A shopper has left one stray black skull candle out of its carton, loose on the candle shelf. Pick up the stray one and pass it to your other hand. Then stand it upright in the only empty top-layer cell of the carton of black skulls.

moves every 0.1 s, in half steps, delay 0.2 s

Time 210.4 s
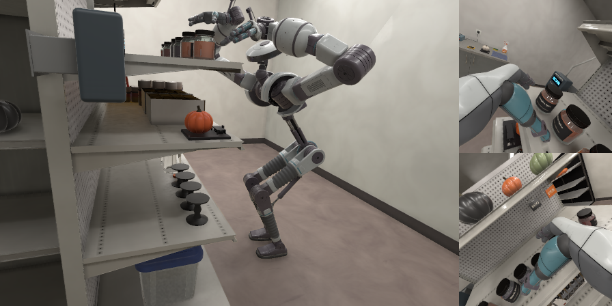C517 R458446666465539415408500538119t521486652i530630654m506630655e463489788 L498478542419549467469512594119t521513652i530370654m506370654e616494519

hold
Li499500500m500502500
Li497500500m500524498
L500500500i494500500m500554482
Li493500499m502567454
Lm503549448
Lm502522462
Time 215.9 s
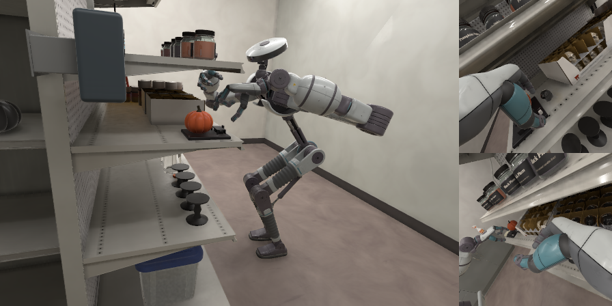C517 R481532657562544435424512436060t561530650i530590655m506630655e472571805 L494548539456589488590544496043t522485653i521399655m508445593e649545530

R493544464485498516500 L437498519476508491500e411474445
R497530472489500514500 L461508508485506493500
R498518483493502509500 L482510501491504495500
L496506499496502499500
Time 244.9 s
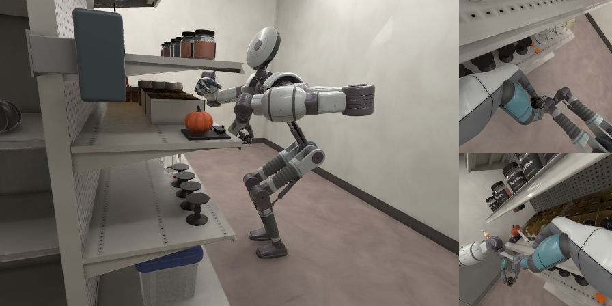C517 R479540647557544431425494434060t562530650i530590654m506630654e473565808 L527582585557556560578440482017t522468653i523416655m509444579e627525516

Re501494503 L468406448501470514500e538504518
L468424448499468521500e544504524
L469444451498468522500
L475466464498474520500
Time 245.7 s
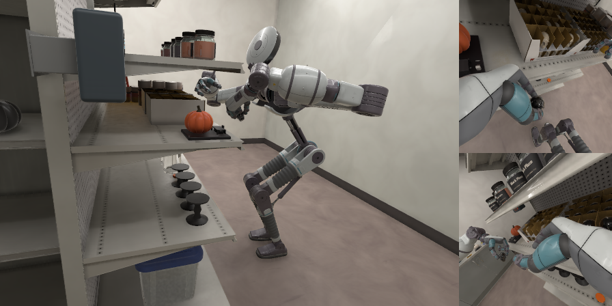C517 R479540647557544431425494434060t562530650i530590654m506630654e473565809 L515555570521564574590457511017t522469653i523416655m509444579e641527524

hold
E502492
E506468
E512435
E518403
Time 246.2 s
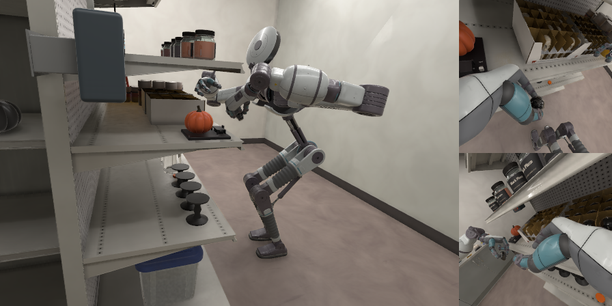C517 R479540647557544431425494434060t562530650i530590654m506630654e473565809 L515555570520564574590457512018t521469653i523417655m509444579e641527524

E521384
E521384
E517404
E511438
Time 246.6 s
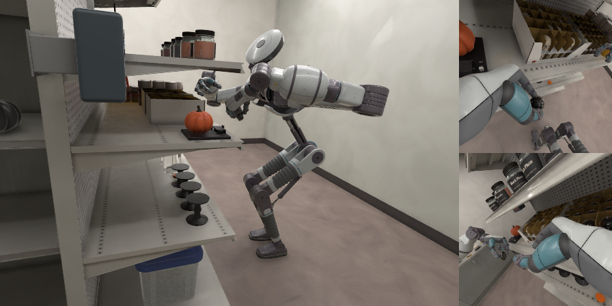C517 R479540647557544431425494434060t562530650i530590654m506630654e473565809 L515555570520564574590457512018t521469653i523417655m509444579e641527524

hold
hold
hold
hold
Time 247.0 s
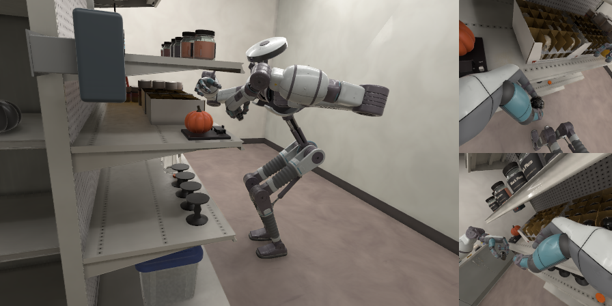C517 R479540647557544431425494434060t562530650i530590654m506630654e473565809 L515555570520564574590457512018t521469653i523417655m509444579e641527524

hold
hold
L492500494501494506500
L483500486504488511500
L475502480506480518500
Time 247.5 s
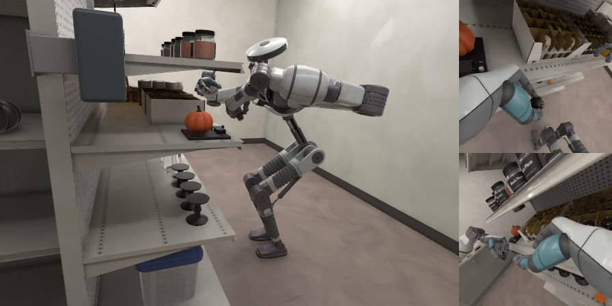C517 R479540647557544431425494434060t562530650i530590654m506630654e473565809 L514555570519564575590459513018t521469653i523417655m509444579e641527524

L468504475508474522500
L464504475507472523500
L462504473509470525500e531516522
L461504475509470525500
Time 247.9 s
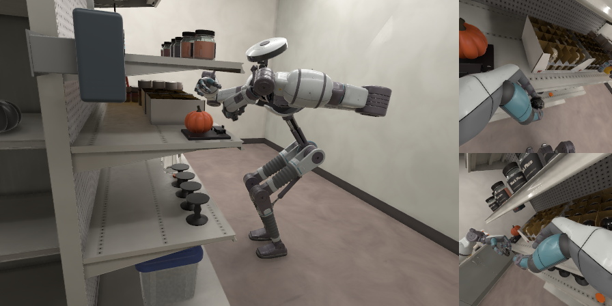C517 R479540647557544431425494434060t562530650i530590654m506630654e473565809 L507556565498561579592470526018t521469653i523417655m509444579e647528528

L464506475509470525500
L463506476508470526500
L463506476508470526500
L463506476509470525500
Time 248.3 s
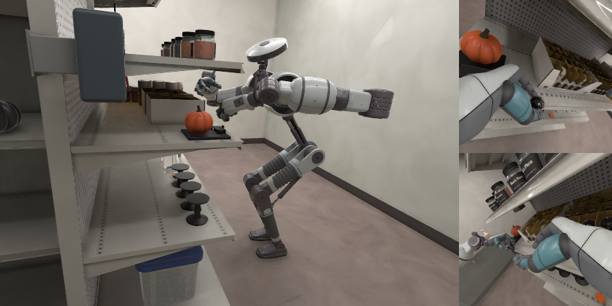C517 R479540647557544431425494434060t562530650i530590654m506630654e473565809 L498556560471553580589483543018t521469653i523417655m509444579e652530531

L466510479507470523500
L474522485507472523500
L485530491507474521500
L495528496505484514500
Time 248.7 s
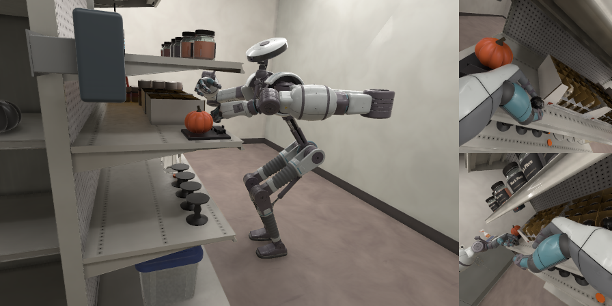C517 R479540647557544431425494434060t562530650i530590654m506630654e473565809 L490558556448542574580495559018t521469653i523417655m509444579e654529533

L500516500
L500506500
hold
hold
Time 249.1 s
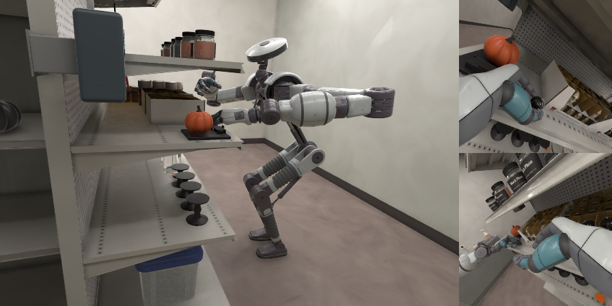C517 R479540647557544431425494434060t562530650i530590654m506630654e473565809 L489562555440537571576498565018t521469653i523417655m509444579e654529533

L500500500
Lt501491499i501510498
Lt500497499i500503499
Lt500501500i500499500
hold
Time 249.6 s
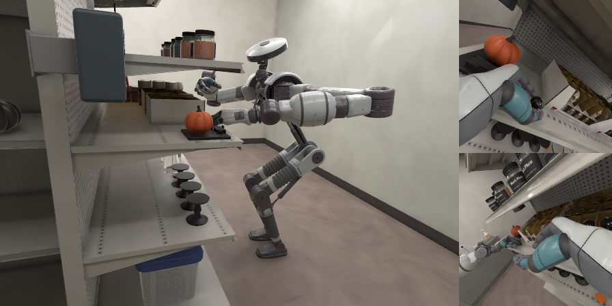C517 R479540647557544431425494434060t562530650i530590654m506630654e473565809 L489562555440538571576498565018t521469653i523417655m509444579e654528533

Lt500501500i500499500
Li500499500
Lt500503500i500497500
Lt500507500i499493500m500501504
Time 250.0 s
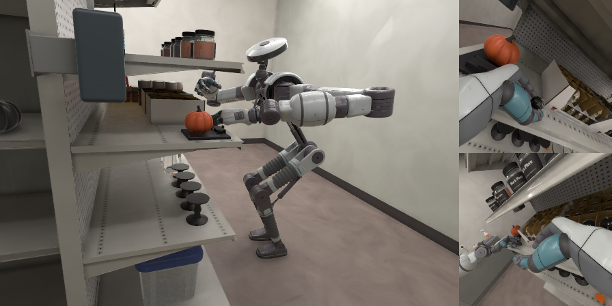C517 R479540647557544431425494434060t562530650i530590654m506630654e473565809 L489562555440538571576498565021t521471653i523415655m509444579e654528533

Lt501509500i499491500m500500507
Lt501510500i499489500m500500507
Lt500509500i499491500m500500508
Lt500506500i500494500m500500507
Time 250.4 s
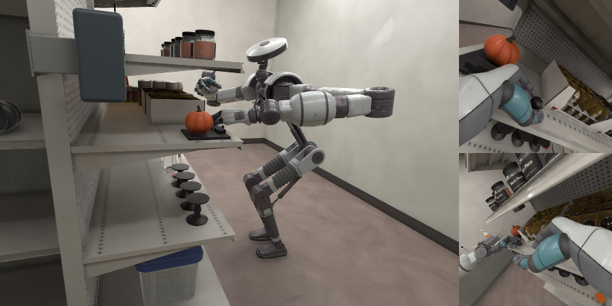C517 R479540647557544431425494434060t562530650i530590654m506630654e473565809 L489562555440538571576498565031t521478653i522407655m509445584e654528533

Lm500501506
hold
hold
hold
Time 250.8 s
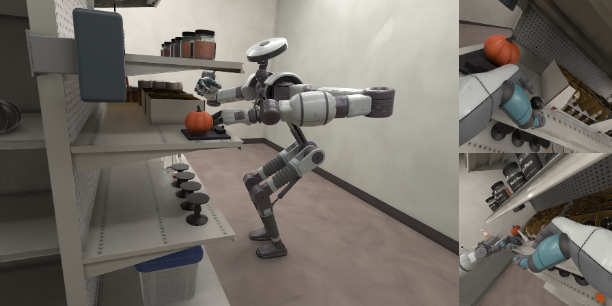C517 R479540647557544431425494434060t562530650i530590654m506630654e473565809 L489562555440538571576498565042t521485653i522399655m509446592e654528533

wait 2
L501498498
L505484494494502501500
L508470486486508499500
L508462483476512499500
L504462485468516498500
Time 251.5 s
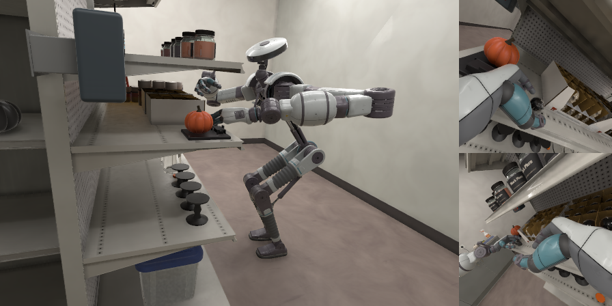C517 R479540647557544431425494434060t562530650i530590654m506630654e473565809 L490559554442541571578501563042t521485653i522399655m509446592e655530534

L499468489467520497500e490524487
L497472490467520497500e482520484
L495478494466518499500e478510483
L497482498466518499500e478504483
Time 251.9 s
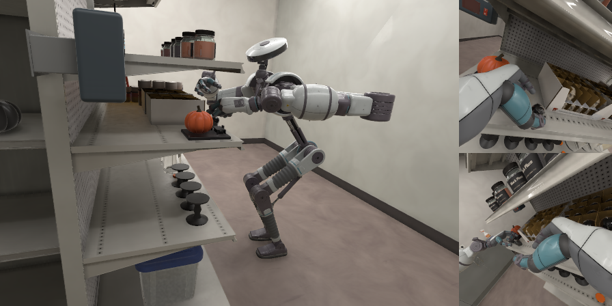C517 R479540647557544431425494434060t562530650i530590654m506630654e473565809 L490553551452558566585513551042t521485653i522399655m509446592e653534532

L494484501466518499500
L496488502466518499500
L494494505466518499500
L495494506466518499500
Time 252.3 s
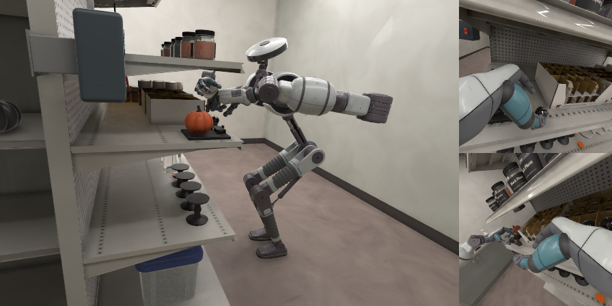C517 R479540647557544431425494434060t562530650i530590654m506630654e473565809 L490550550460573555591523535042t521485653i522399655m509446592e649534529

L494496508466518499500
L495496509466518499500e475500483
L497498508466518499500e477500484
L497498508466518499500e477500484
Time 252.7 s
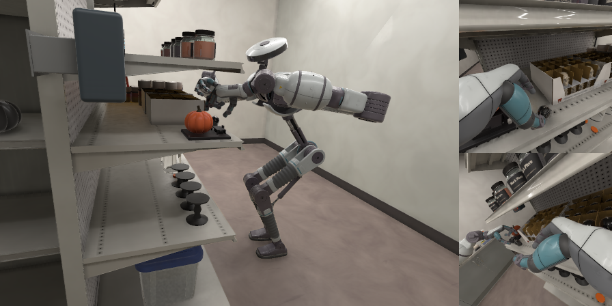C517 R479540647557544431425494434060t562530650i530590654m506630654e473565809 L489550551467586540594529517042t521485653i522399655m509446593e644533525

L497498508466516499500
L495498506466516501500
L496498505464518500500
L498498506466518499500
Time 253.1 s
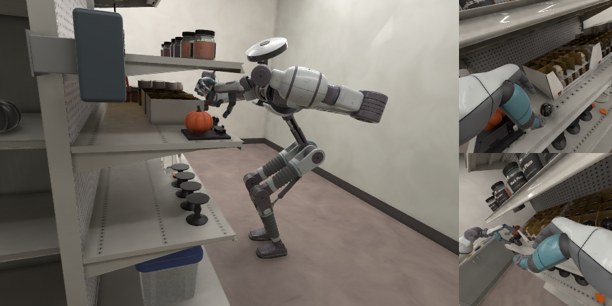C517 R479540647557544431425494434060t562530650i530590654m506630654e473565809 L489550551471593521595530497042t521485653i522399655m509446592e639532523

L498496506466518499500
L498498506467518500500e479500488
L499498504473514499500
L498498503480510500500
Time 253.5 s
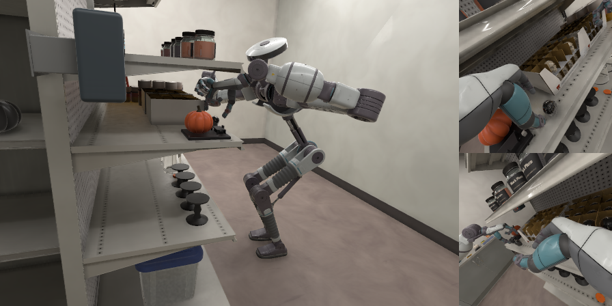C517 R479540647557544431425494434060t562530650i530590654m506630654e473565809 L488550551473596501594527478042t521485653i522399655m509446592e635531520

L499498502488504499500
hold
L500500500500500500500
hold
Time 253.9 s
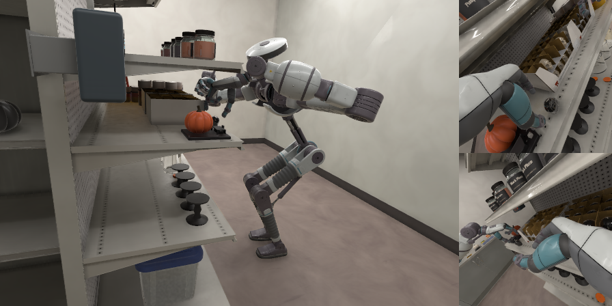C517 R479540647557544431425494434060t562530650i530590654m506630654e473565809 L488550552473596493593524471042t521485653i522399655m509446592e633531519

hold
L501516506t500497500i500501500
L499532512t500494500i500505500
L498544519
L496546522t500495500i500505500e503502500
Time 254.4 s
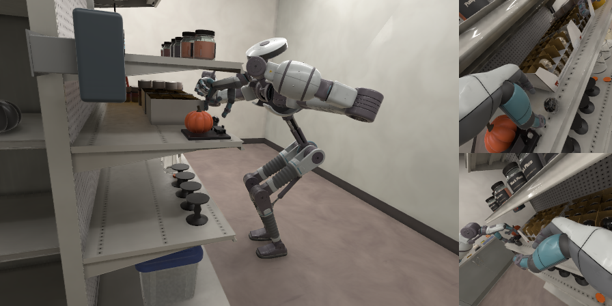C517 R479540647557544431425494434060t562530650i530590654m506630654e473565809 L488552552473596493593524471041t521484653i522400655m509446592e634531519

L496538518t500496500i500505500
L497526513i500506500
L498514506500498500500t500497500i500506500
Lt500496500i501506500
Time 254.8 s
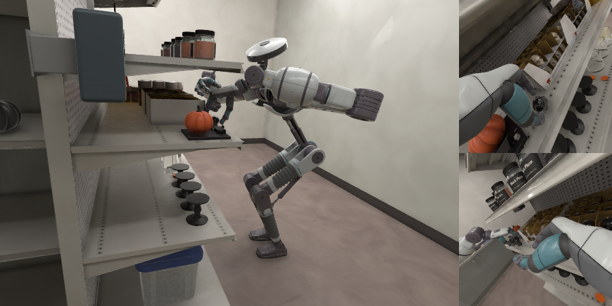C517 R479540647557544431425494434060t562530650i530590654m506630654e473565809 L487560556473596493593524471031t521478653i522406655m509446592e634530519

Lt500496500i501506500
Lt500496500i501506500
Lt500496500i500506500
Lt500498499i500503499
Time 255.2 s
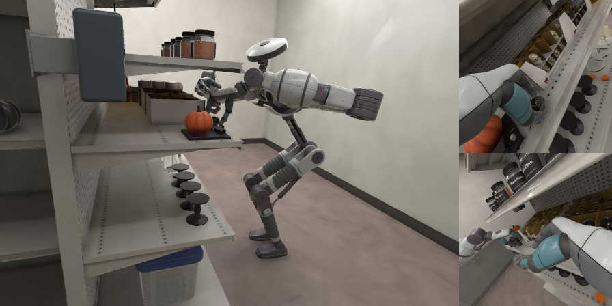C517 R479540647557544431425494434060t562530650i530590654m506630654e473565809 L487561556473596493593524472024t521474653i523413655m509446592e633530519

Lt501494499i501507498m500500498
Lt501489498i502511497m500501496
Lt501488498i502511498
Lt500487498i501511498m500500496
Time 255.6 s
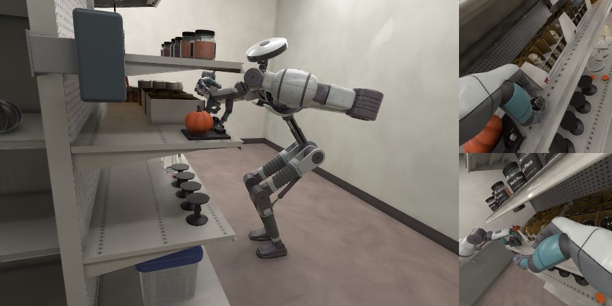C517 R479540647557544431425494434060t562530650i530590654m506630654e473565809 L487561556473596493593524472022t522474653i523415654m509446591e634530519

L502496501t501488498m500500496
L504478505501504498500m500500496
L508460516502508497500m500500496
L513452545505518494500
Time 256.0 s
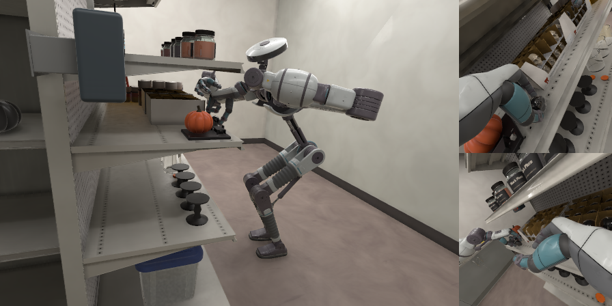C517 R479540647557544431425494434060t562530650i530590654m506630654e473565809 L487560557473596493593524471021t521473653i523415655m509446586e633530519

L517454576507528491500m500500496e460510479
L515464598511534489500e442512473
L511474603511536489500
R500500497500498503500 L507472605510536490500m500499498
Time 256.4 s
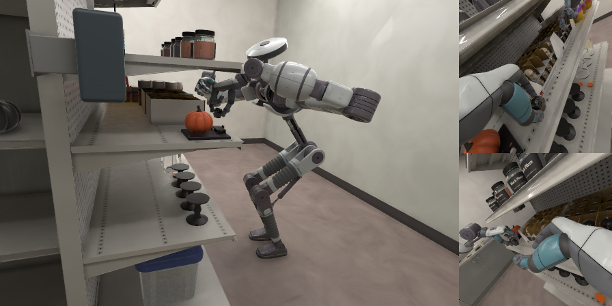C517 R479540647557544431425494434060t562530650i530590654m506630654e473565809 L491551571478597502588521457021t522473653i523415655m509446581e626532516

R501500496499496507500 L502464605508538493500
R502502494500494513500 L497460604508538496500
R503508490501494518500 L493458603507538498500m500499499
R506514482500494520500 L489460605504536498500
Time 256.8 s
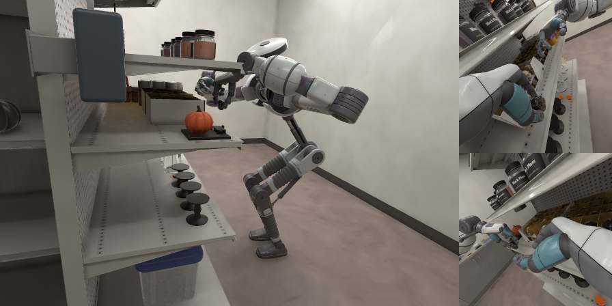C517 R479540647557546432427491433060t562530650i530590654m506630654e472565807 L492544592484598512575519436022t522473653i523415655m509445579e609531509

R510520475500494520500 L486464606503532500500
R510520465501496518500 L488470597503524502500
R509514459501496518500 L490472581503516502500e403484498
R508504461499498517500 L494478556503508502500e432484503
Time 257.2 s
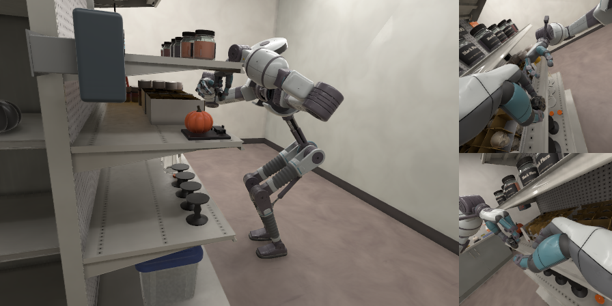C517 R480544642552554434432481430060t562530650i530590654m506630654e468567802 L490536614488598516559520422022t522473653i523415655m509445579e582529505

R505498468499500514500 L496486535e462486503
R504498482499502507500 L499496517502502501500
hold
L500498500
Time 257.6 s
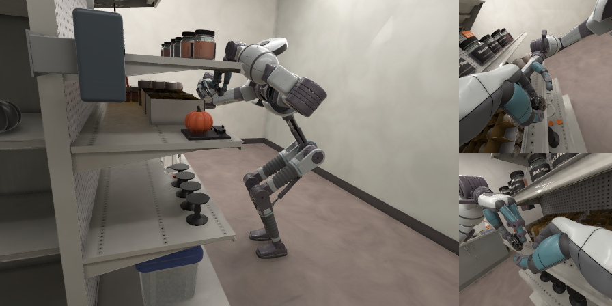C517 R481545635547559435434474429060t562530650i530590654m506630654e462569794 L489533622487598517555521420022t522473653i523415655m509445579e571526505

hold
hold
hold
R504490485500502500500
R509480472502504501500e471490462
